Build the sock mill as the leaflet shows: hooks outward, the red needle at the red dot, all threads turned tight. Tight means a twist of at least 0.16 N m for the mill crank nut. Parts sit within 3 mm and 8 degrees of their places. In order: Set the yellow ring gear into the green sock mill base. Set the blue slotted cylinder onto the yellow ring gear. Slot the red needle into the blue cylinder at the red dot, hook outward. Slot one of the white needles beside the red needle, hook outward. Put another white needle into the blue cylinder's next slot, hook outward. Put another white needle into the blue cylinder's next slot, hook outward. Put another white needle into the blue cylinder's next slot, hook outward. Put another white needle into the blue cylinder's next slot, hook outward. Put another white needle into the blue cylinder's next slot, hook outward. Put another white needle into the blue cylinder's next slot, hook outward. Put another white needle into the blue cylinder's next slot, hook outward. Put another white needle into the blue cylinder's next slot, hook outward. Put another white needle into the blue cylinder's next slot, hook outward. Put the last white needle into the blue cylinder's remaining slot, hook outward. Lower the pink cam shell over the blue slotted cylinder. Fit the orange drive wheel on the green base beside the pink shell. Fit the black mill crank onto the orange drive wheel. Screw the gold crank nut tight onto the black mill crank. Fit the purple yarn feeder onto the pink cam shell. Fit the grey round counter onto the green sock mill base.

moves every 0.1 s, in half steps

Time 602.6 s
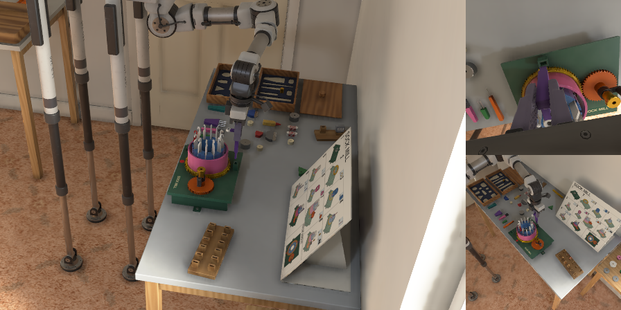C536 R517772648498600500486499401015e536705736

R500512500
R500512500
R500512500
R500512500
R500510500
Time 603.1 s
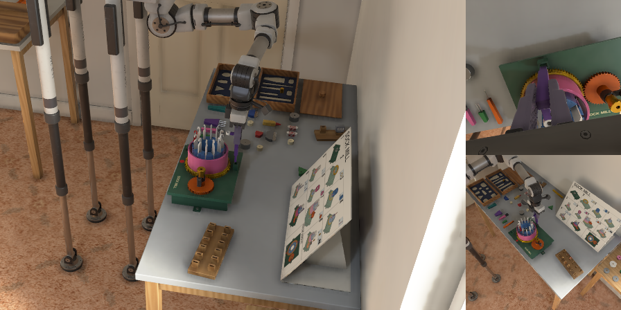C536 R517775648498600500486499401015e536707736

R500510500
R500512500
R500512500
R500510500
R500512500
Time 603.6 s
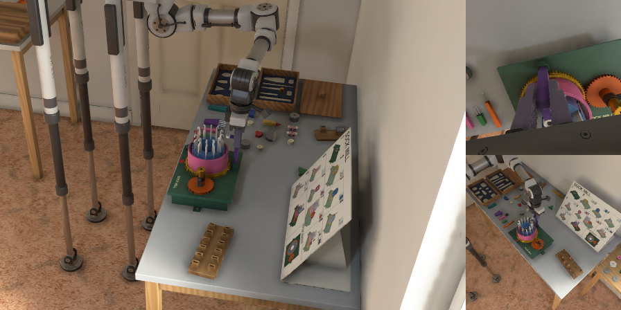C536 R517778648498600499486499401015e536708736

R500512500
R500512500
R500510500
R499510502
R499512502
